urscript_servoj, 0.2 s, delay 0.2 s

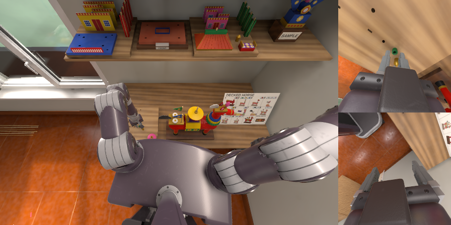R joints 57 25 42 109 12 3 -137, 218 -424 321, 2 -1 -100, 93 -36 2, 94. L joints 25 80 36 64 -5 0 20, 355 326 74, 0 0 -100, 64 -77 0, 26. Torso joints 976. Base. Camera 5 10 1072, 45 8 -89, 17 -99 0
servoj([0.9916, 0.4337, 0.7369, 1.9067, 0.2026, 0.0478, -2.3973]) # right
rq_move(0) # right
servoj([0.4352, 1.3926, 0.6216, 1.1135, -0.0917, 0.0086, 0.3543]) # left
rq_move(183) # left
set_torso([0.976])
set_base([0.000, 0.000, 0.0000])

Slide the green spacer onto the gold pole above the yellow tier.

servoj([0.9916, 0.4339, 0.7405, 1.9034, 0.2046, 0.0473, -2.3992]) # right
servoj([0.4326, 1.4772, 0.6113, 1.0212, -0.0194, 0.0268, 0.2847]) # left
set_base([0.000, 0.000, 0.0001])
